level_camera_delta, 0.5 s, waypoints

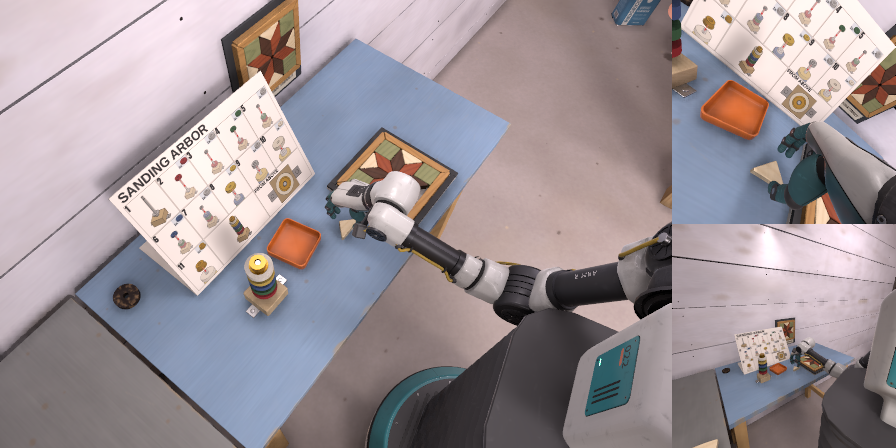R 51 1004 562, 0 100 1, -81 0 59, 43, tips 15 18 124, 24 76 125, 6 76 125, -10 40 66, -21 39 60. Base. Camera 1051, 2 88 48, 100 -3 0

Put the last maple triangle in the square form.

R501523500500500500490t500505500i500494500m500494500r500500499l500500499
